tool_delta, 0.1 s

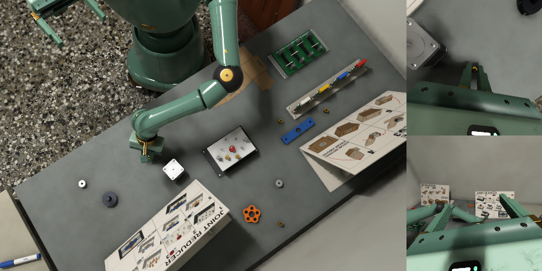R -288 722 424, 67 14 -73, -70 -22 -68, 110. L -199 1214 196, -10 93 -37, -97 -1 24, 13. Base. Camera 1241, 0 98 22, 100 0 0

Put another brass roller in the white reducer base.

R500499500500500500500 L489479471500500499487 B500500500
